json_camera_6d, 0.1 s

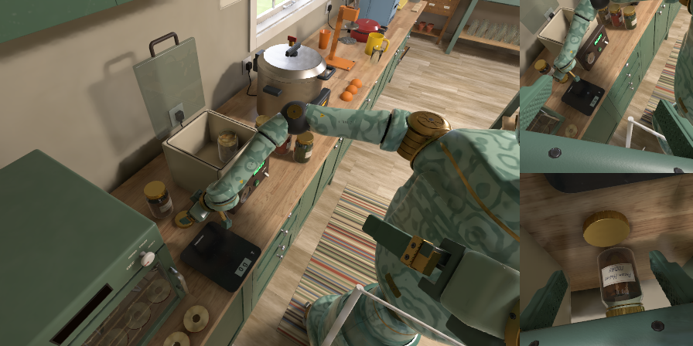R -222 122 927, -58 30 76, -45 66 -61, 88. L 175 82 312, -17 -17 97, 88 41 22, 110. Camera 866, 3 -68 -74
{"right": {"position": [-0.222, 0.122, 0.927], "rotation": [0.678, 0.692, 0.246, -0.450, 0.656, -0.605], "gripper": 0.088}, "left": {"position": [0.175, 0.082, 0.312], "rotation": [0.437, -0.896, -0.085, 0.884, 0.410, 0.225], "gripper": 0.110}}

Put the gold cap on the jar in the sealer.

{"right": {"position": [-0.227, 0.126, 0.933], "rotation": [0.678, 0.692, 0.246, -0.450, 0.656, -0.605], "gripper": 0.088}, "left": {"position": [0.175, 0.083, 0.312], "rotation": [0.436, -0.896, -0.083, 0.884, 0.410, 0.224], "gripper": 0.110}}
